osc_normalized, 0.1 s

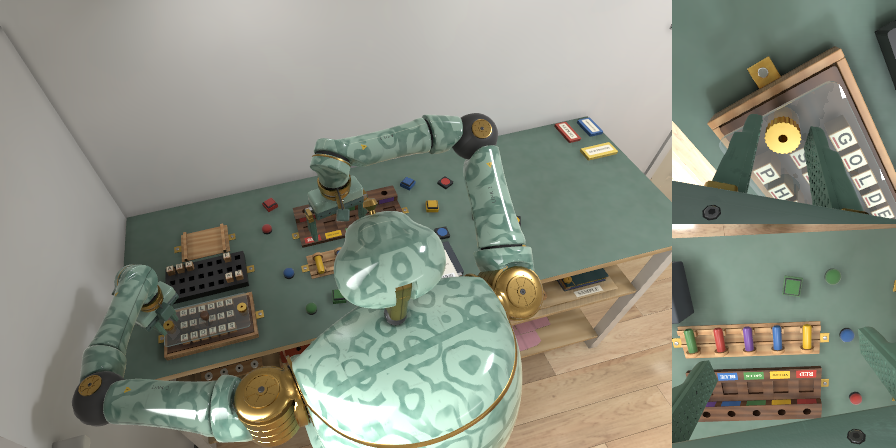R 410 -37 319, 0 0 -100, 0 100 0, 110. L 509 431 69, 0 0 -100, 59 -81 0, 34. Base. Camera -215 199 1140, 60 -22 -77, -42 -91 -6

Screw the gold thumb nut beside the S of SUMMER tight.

[0.000, 0.000, 0.000, 0.000, 0.000, 0.000, -1.00, 0.005, 0.003, 0.001, -0.002, 0.000, 0.329, 0.38, 0.000, 0.000, 0.000]
